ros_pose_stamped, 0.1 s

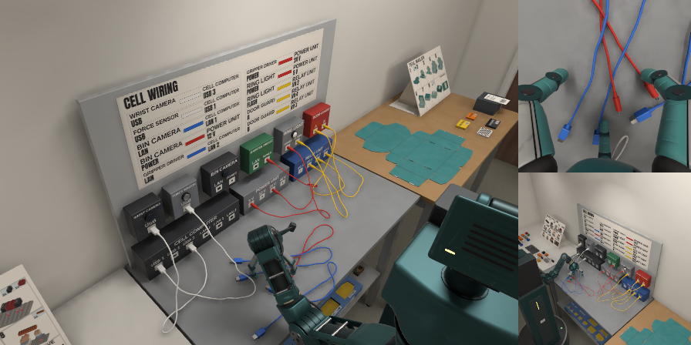R -71 -474 29, -21 6 -98, 71 70 -11, 120, tips 0 -68 153, 59 34 153, -59 34 152. Base. Camera 512 5 976, -58 -54 -61, -69 72 1
pose: {position: {x: -0.0707, y: -0.4737, z: 0.0293}, orientation: {x: -0.388, y: -0.915, z: 0.013, w: 0.106}}
gripper: {position: 0.1197}
thumb: {thumb_x: 0.0000, thumb_y: -0.0684, thumb_z: 0.1527}
index: {index_x: 0.0589, index_y: 0.0340, index_z: 0.1526}
middle: {middle_x: -0.0589, middle_y: 0.0340, middle_z: 0.1521}
base: {forward: 0.0000, left: 0.0000, turn_left: 0.000}

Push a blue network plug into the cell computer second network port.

pose: {position: {x: -0.0730, y: -0.4745, z: 0.0332}, orientation: {x: -0.390, y: -0.914, z: 0.014, w: 0.111}}
gripper: {position: 0.1199}
thumb: {thumb_x: 0.0000, thumb_y: -0.0679, thumb_z: 0.1528}
index: {index_x: 0.0586, index_y: 0.0337, index_z: 0.1524}
middle: {middle_x: -0.0584, middle_y: 0.0336, middle_z: 0.1524}
